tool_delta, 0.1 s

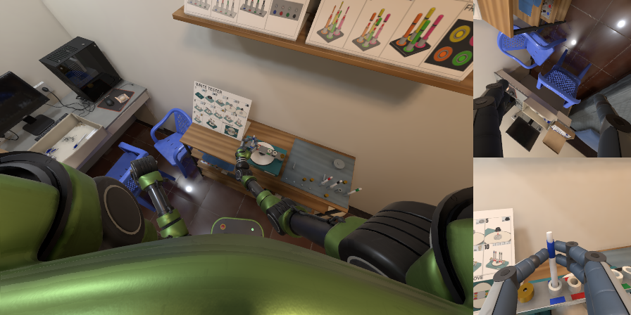R 102 812 521, 54 -3 84, 84 0 -54, 5, tips 0 -12 144, 12 10 146, -12 10 146. L -435 766 269, -35 82 45, -12 44 -89, 126, tips 0 75 145, 12 -74 147, -12 -74 147. Base. Camera 989, 0 90 44, 100 0 0

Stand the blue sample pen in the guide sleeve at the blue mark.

R496500500500500500495t500515493i500488495m500487494 L500500500500500500500i500500500m500500500 B500500500
